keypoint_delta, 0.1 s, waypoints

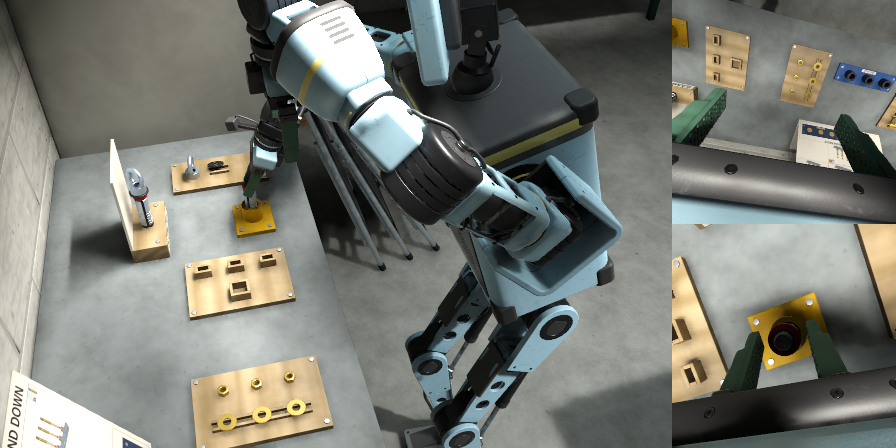R -225 1001 1269, -42 91 -3, -9 -1 100, 44. L -93 595 880, 0 100 1, 22 1 -98, 110. Base. Camera 1109, -2 66 75, 100 3 0

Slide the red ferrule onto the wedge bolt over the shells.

R500500501499499494500500503 L501500500499499500499499500 B500500500
